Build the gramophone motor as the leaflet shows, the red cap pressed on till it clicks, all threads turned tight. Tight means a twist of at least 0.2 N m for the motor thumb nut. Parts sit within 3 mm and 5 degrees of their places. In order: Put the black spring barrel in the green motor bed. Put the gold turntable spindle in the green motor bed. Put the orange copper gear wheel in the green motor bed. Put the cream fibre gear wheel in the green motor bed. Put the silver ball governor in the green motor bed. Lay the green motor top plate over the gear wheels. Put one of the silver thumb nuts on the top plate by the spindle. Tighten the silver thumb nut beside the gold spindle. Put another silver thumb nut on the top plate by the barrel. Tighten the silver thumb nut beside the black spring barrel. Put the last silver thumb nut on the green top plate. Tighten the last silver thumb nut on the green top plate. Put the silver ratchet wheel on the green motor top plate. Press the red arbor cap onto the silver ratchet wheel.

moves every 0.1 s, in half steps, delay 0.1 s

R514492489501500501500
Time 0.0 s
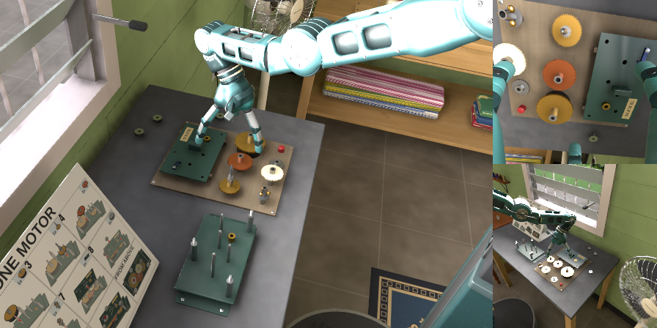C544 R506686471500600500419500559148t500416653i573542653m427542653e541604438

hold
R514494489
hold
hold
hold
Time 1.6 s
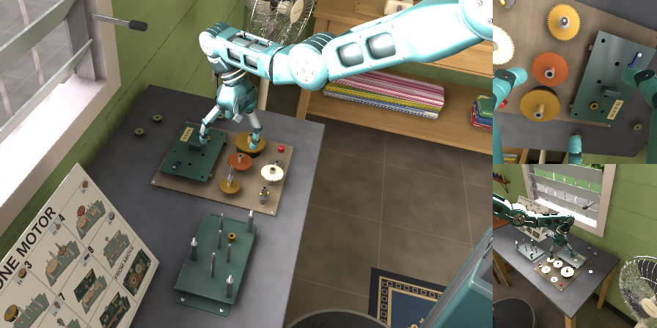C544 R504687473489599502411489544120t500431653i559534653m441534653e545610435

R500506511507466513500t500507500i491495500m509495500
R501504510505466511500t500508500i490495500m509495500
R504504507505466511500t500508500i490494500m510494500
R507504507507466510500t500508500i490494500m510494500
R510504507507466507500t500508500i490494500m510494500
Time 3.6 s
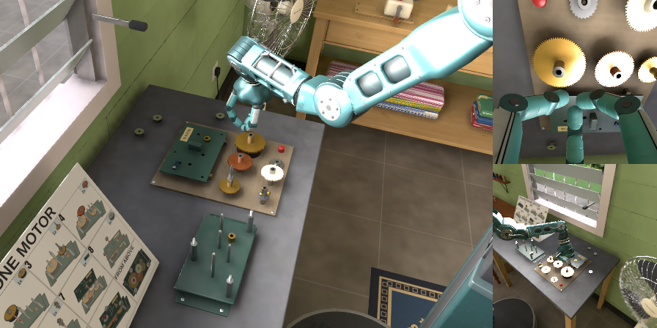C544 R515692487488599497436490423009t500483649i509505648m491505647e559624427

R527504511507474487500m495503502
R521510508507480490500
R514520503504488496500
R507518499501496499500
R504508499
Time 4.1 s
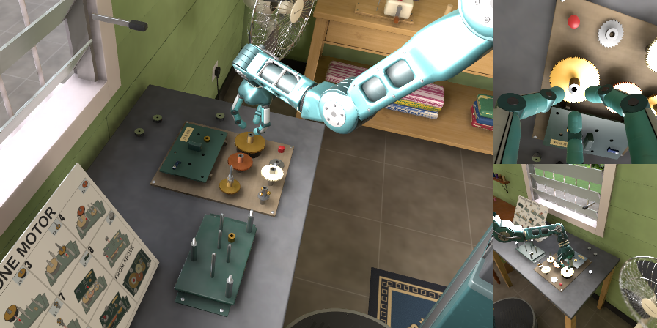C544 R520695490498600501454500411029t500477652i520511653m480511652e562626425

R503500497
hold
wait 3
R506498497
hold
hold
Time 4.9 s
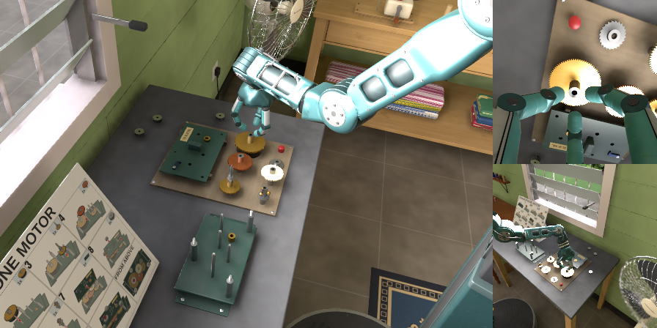C544 R521696491498600502454500411029t500477652i520511653m480512652e561626425

hold
R502500496
B500500498
R502498496500498500500 B500500496
R500498494 B500500494
R499500493 B500500493
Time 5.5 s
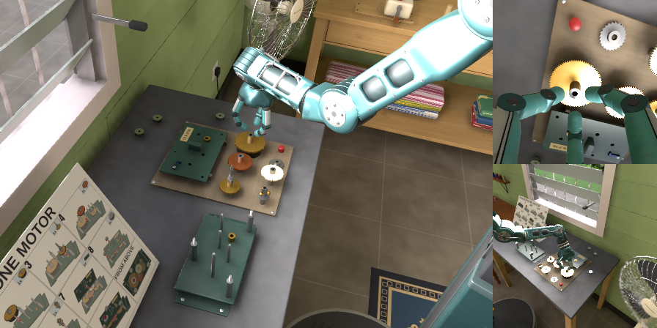C544 R521696491498600501454500411029t500477652i520511653m480512652e562626426

R496500490500498500500 B500500491
R493498490 B500500490
R490498487500496500500 B500500488
R489498486500496500500 B500500487
R487500482500496500500 B501500486
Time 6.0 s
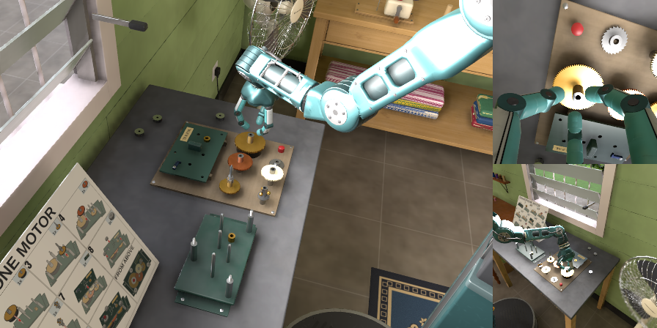C544 R523696492498600501453500412029t500477652i520511653m480512652e562626426

R484500479500494500500 B501500485
R481500479500494500500 B500500483
R479498478501494501500 B500500482
R477498477501494501500 B500500480
R477498475500492500500 B500500479
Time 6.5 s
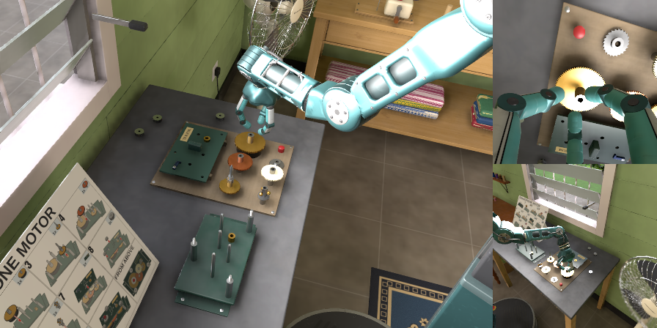C544 R524696493498600502452501413029t500477652i520511653m480512652e563626427

R475498474500492500500 B500500479
R473500473500492500500 B500500478
R471500472500492500500 B500500477
R469498472499492502500 B500500476
R470498470499490502500 B500500476
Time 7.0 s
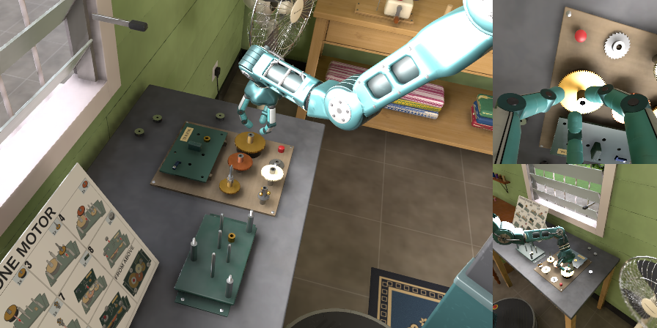C544 R525696494499600502451501413029t500477652i520511653m480512652e564626428

R467500470500490500500 B500500476
R468500469500490500500 B500500476
R467498469500492500500 B500500476
R468498468500492500500 B500500475
R467498469499490502500 B500500475
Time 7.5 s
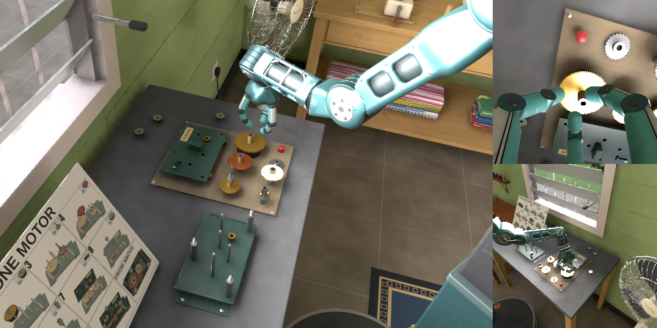C544 R525696494499600502450501413029t500477652i520511653m480512652e565626429

R468500468499490502500 B500500476
R465500467500490500500 B500500477
R467498469500490500500 B500500477
R469498469500490500500 B500500477
R470500470500490500500 B500500478
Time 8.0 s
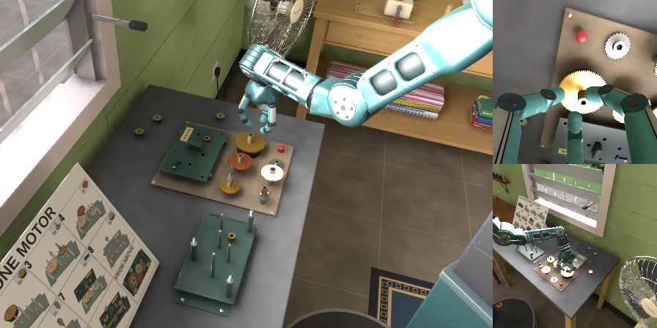C544 R525696494498600502451501413029t500477652i520511653m480512652e565626430

R469500471500492500500 B500500480
R469498471499492502500 B500500481
R471498471499492502500 B500500481
R474500474500492500500 B500500482
R477500476500492500500 B500500484
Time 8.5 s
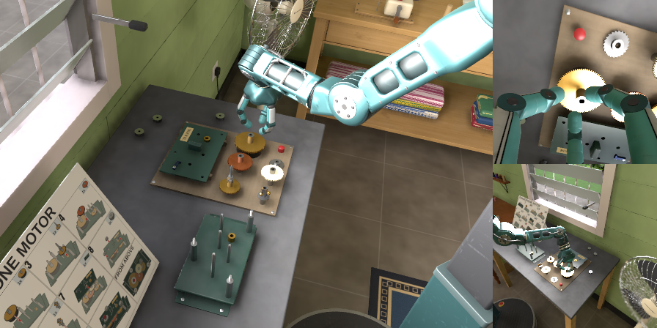C544 R524696493498600501451500413029t500477652i520511653m480512652e566625430

R477498476502492501500 B500500486
R480498478502494501500 B500500487
R483500481499494502500 B500500488
R486500485499494502500 B500500489
R488498486 B500500491
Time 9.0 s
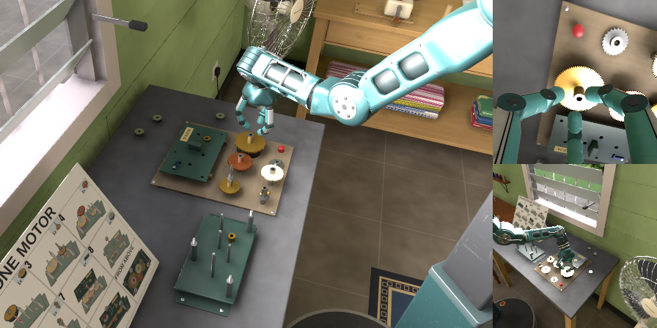C544 R523696492498600502452501412029t500477652i520511653m480512652e566625430

R490498486500496500500 B500500493
R491500489 B500500495
R494500492500496500500 B500500496
R497500495
R502500494 B501500499
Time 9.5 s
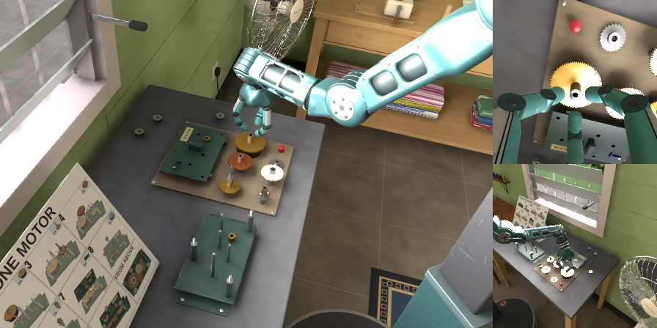C544 R521696491499600503453502412029t500477652i520511653m480512652e565625431

R507500492 B504500500
R510502486498498501500 B507500501
R514502487 B510500501
R516502488 B511500501
R515502486 B511500500
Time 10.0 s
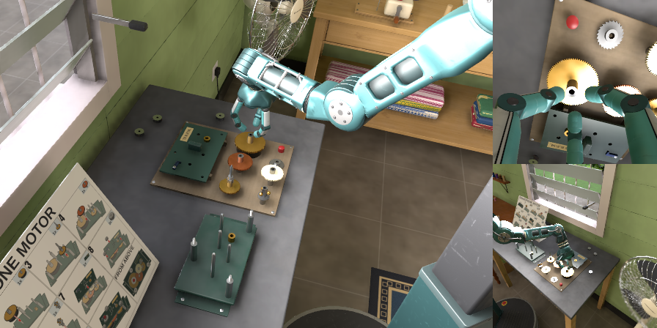C544 R521696490498600502454501411029t500477652i520511653m480512652e566626432

R509502484 B509500500
hold
R503498490
hold
hold
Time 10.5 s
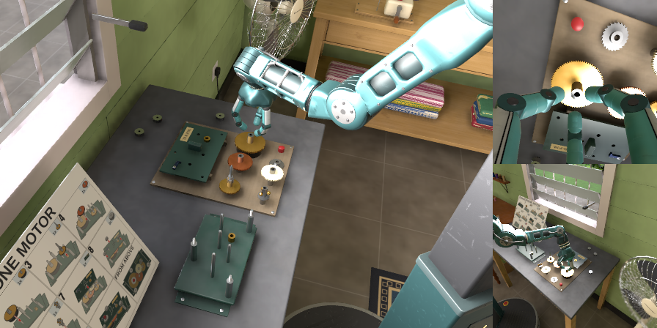C544 R521697491498600501454500411029t500477652i520511653m480512652e567628432

hold
hold
hold
hold
hold
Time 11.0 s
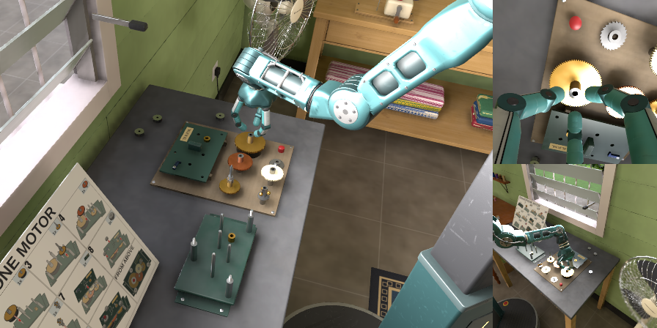C544 R521697491498600501454500411029t500477652i520511653m480512652e566629431

hold
hold
R504500499 E508500
R504500499 E529500
E562500
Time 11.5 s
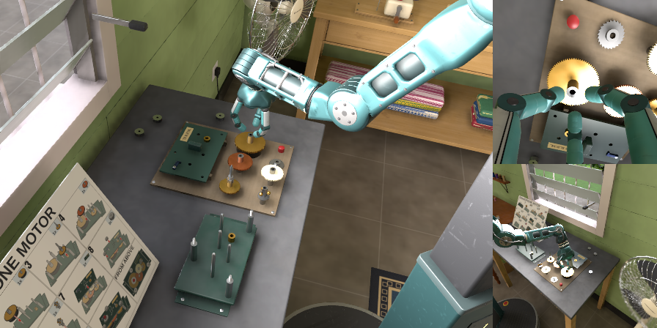C544 R520696490498600502454501411029t500477652i520511653m480512652e566629431

E595500
E621500
E635500
R508500506 E635500
E620500
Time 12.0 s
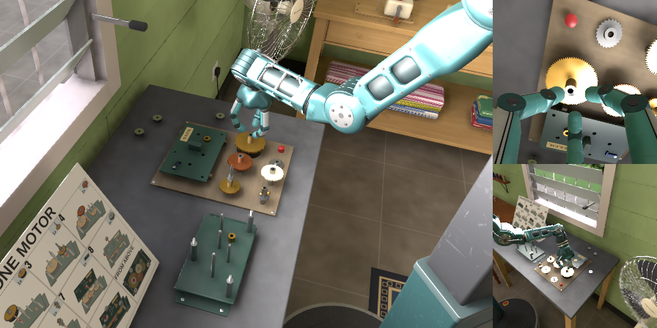C544 R520696489498600502454501411029t500477652i520511653m480512652e567628432

E592500
E555500
hold
hold
hold
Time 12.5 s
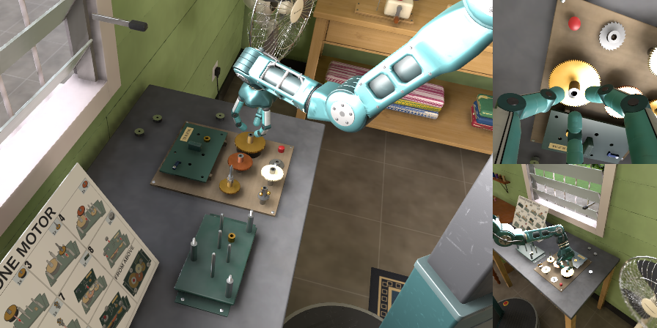C544 R521696490498600501454500411029t500477652i520511653m480512652e567628432

hold
hold
hold
hold
hold
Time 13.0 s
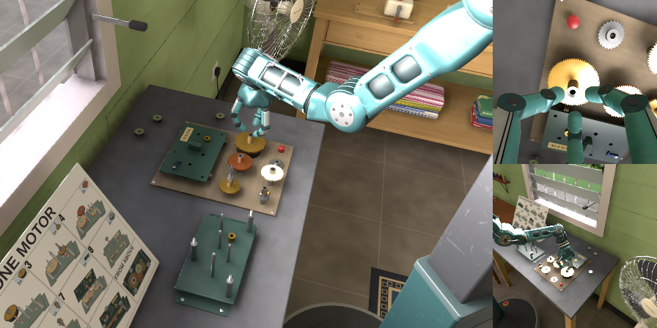C544 R520696490498600502454501411029t500477652i520511653m480512652e567628432

hold
hold
hold
hold
hold
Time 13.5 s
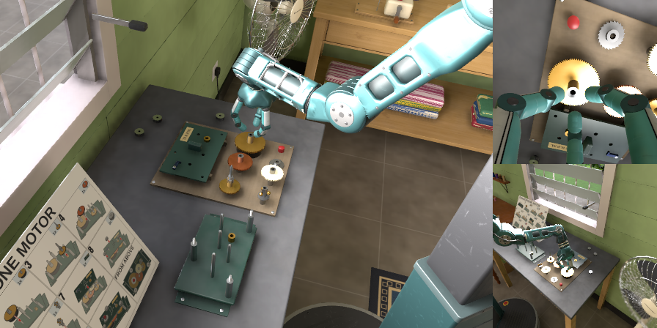C544 R520696490498600502454501411029t500477652i520511653m480512652e567628432

hold
hold
hold
R503510503499500498500
R502520508497502497500
R502526508
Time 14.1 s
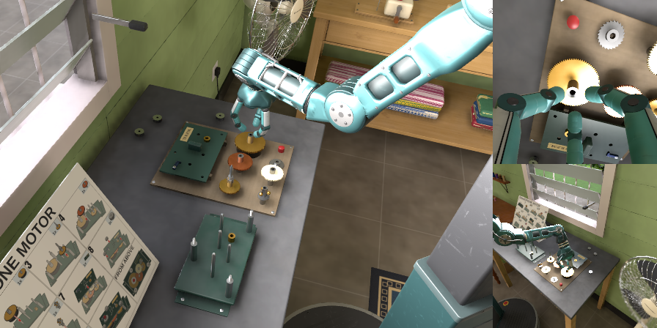C544 R520698490499600501454501411029t500477652i520511653m480512652e565627434

R503530503t500502500i497498500m502499500
R504528499t500508500i492495500m507496500
R503518497t500507500i494497499m506497500
R503510497500500500500t500506497i491495495m509495496
Rt500513493i482490489m517490489
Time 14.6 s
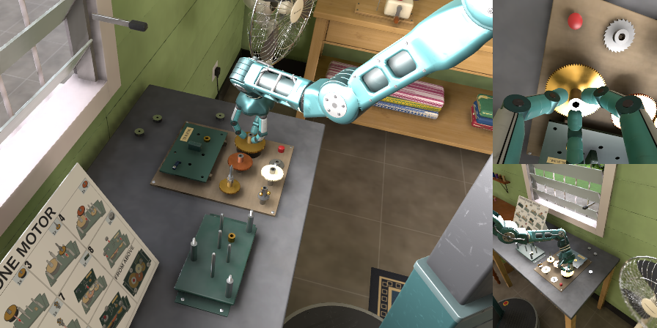C544 R520704491500600500454500411018t500483652i515509653m484509653e564626436

R504500501t500518490i477486484m523487484
Rt500513494i482490490m517490490
Ri483490490
hold
Rt500513493i482489488m518489488
hold
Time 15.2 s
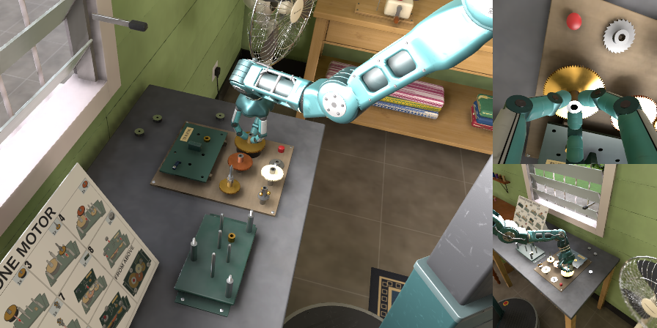C544 R520705491500600500454500411011t500486651i512507651m487507651e563625436

R504494501i483490489m517490489
R504478501t500512494
R504456499t500513493i482489488m518489488
R501426491500498500500t500516491i479488486m521488486
R498404482500496500500t500518490i477486483m523486484
R495404458500492500500t500519489i476486482m524485482
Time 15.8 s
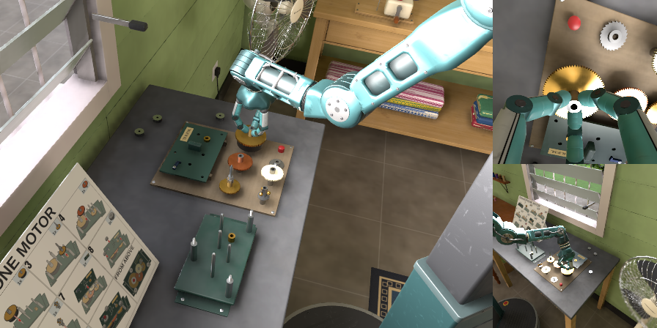C544 R520696490500600500454500411011t500486651i511507651m488507651e566627433

R491420433498488501500
R488448409498482501500
R484470398500478500500
R484486392499476498500
R482492392497474499500
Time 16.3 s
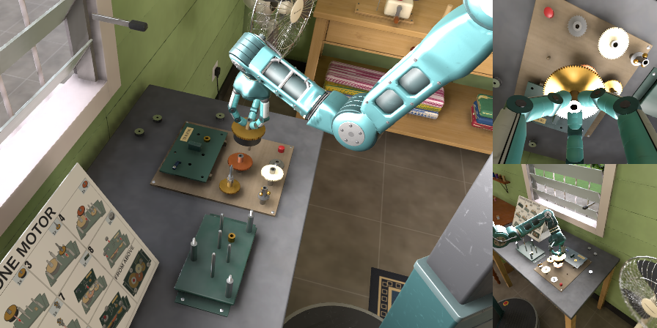C544 R516678472500600501466501406011t500486651i511507651m488507651e570633422

R484496392498472501500
R485496394498472501500
R485494394498470501500
R482494392498468501500
R482496390498468501500
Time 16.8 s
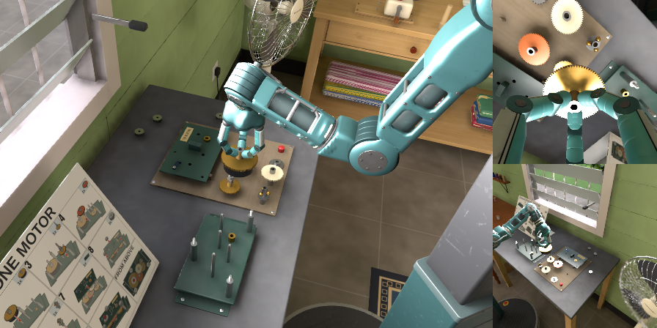C544 R511677442500600501492501400011t500486651i511506651m488507651e576636411

R482494390498466501500
R482494392498466501500
R483494394498466501500
R483494394498466501500
R483496394498468501500
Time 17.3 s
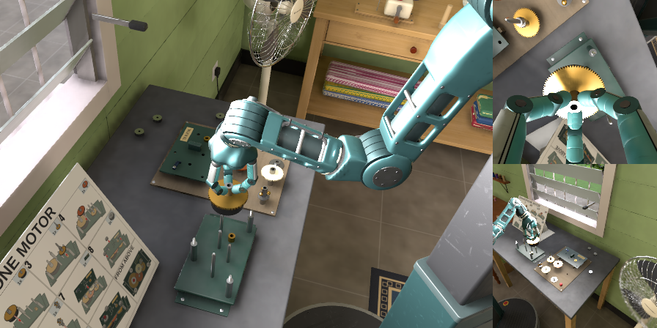C544 R505675413500600501523501403011t500486651i511506651m488507651e577636403

R482498397498470501500
R485500406498472501500m524485482
R491508432498480501500m524485483
R495512458498488501500m524485483
R501508483i476486482m524485483
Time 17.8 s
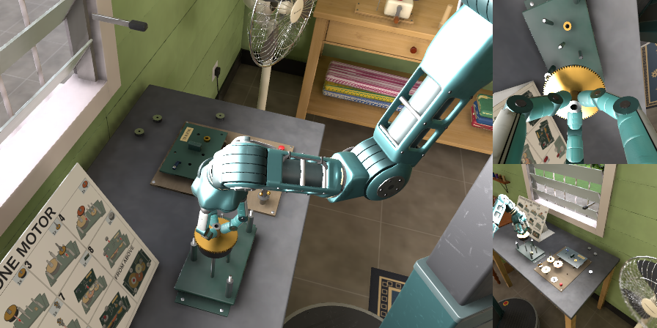C544 R500676387500600500547500412011t500486651i511506651m488507651e573635396

Rm524485482
R503496503m524485482
Rm524485482
Rm524485482
R505500503501500502500m524485482
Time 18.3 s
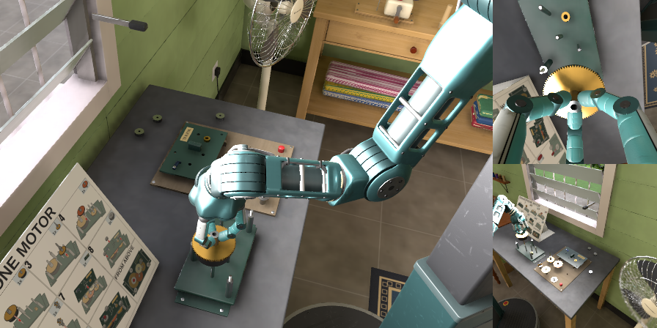C544 R500677385500600500549500413011t500486651i511506651m488507651e573635395

R508502504503500503500m523485482
R508506504m523485482
R505508503m523484482
R504508501m523485483
R504508501m523484483
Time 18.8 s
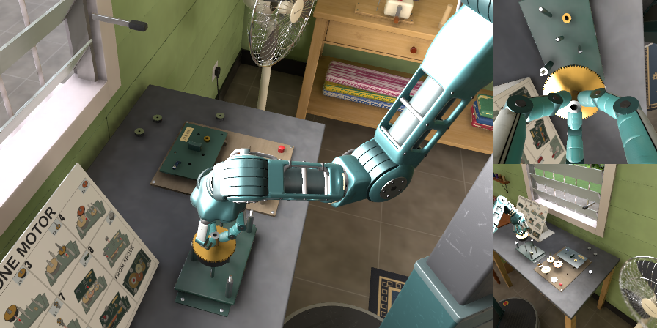C544 R500679385499600501549502413011t500486651i511506651m488507651e574635395

R504510501m523484483
R504510501m523484483
R504508501m523484483
R504508501m523484483
R503508501m523484483
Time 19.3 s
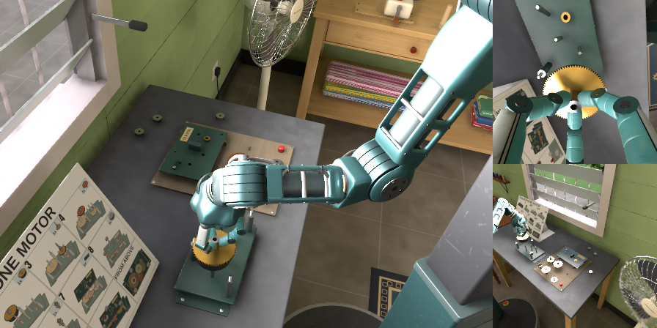C544 R500682385499600501549502413011t500486651i511506651m488507651e575635395

R503508501m523484483
R503508501m523484483
R504508501m523484483
R504508501m523484483
R504508501m523484483
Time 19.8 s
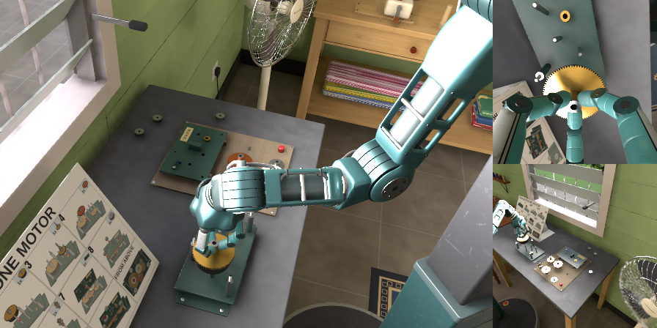C544 R500685385499600501549501413011t500486651i511506651m488507651e575635395

R505508503m523484483
R505508503m523484483
R504510501m523484483
R503510501m523484483
R503508501m523484483
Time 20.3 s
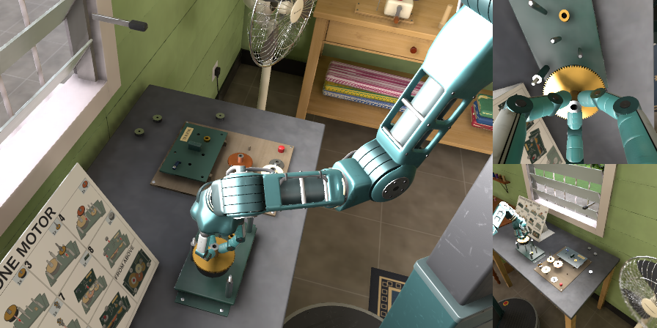C544 R500688385499600501549501413011t500486651i511506651m488507651e575635395

R504506501m523484483
R504508501i476485482m523484483
R505510503m523484483
R503508503i476485483m523484483
R503508501i476485483m523484483
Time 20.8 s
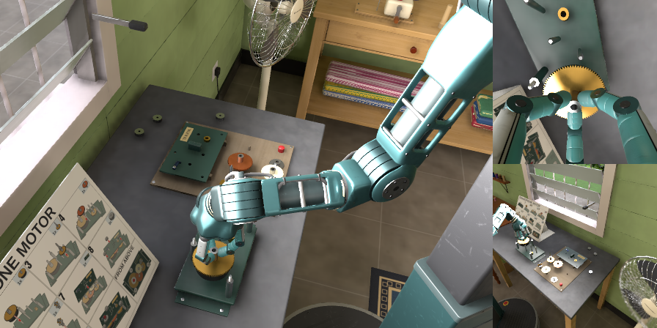C544 R500692385499600501549502413011t500486651i511506651m488507651e575636396

R504508501i476485482m523484482
R504508501i476485482m523484483
R503508501i476485482m523483483
R503508501i476485482m523483483
R504508501i476485482m523483482
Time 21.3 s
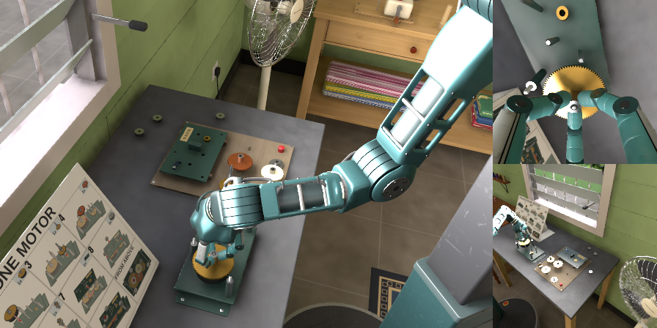C544 R500695385499600501549501413011t500486651i511506651m488507651e575635395

R504508501i476485482m523483482
R503508501i476485482m523483482
R503508501i476485482m523483482
R505508503i476485482m523483482
R504508501i476485482m523483482
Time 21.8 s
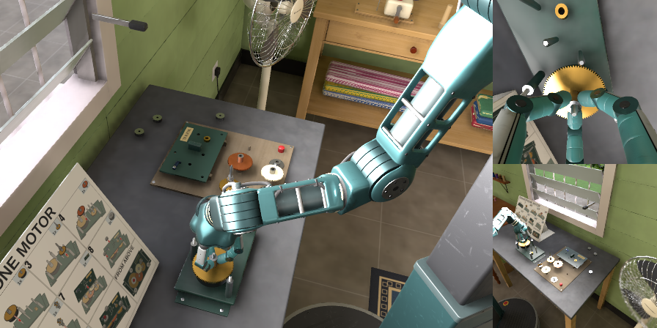C544 R500697385499600501549501413011t500486651i511506651m488507651e575635395

R503508501i476485482m523483482
R503508501i476485482m523483482
R505508503i476485482m523483482
R504508501i476485482m523483482
Ri476485482m523483482
